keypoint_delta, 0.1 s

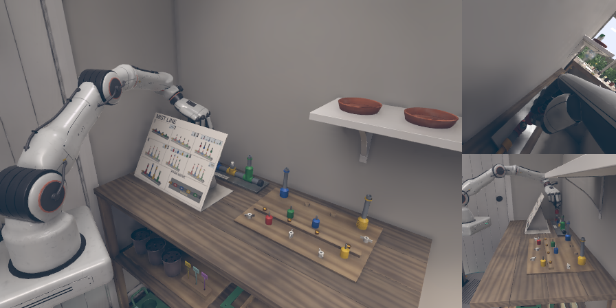R -126 484 1253, 13 99 5, 94 -11 -33, 3, tips 21 52 177, 34 74 178, 9 80 178, -14 61 79, -31 60 72. Base. Camera 639, 1 41 91, 100 -2 0

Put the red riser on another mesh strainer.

R498508502504500499496501502t500515496i499494497m500492496r499500500l501500500 B500500500
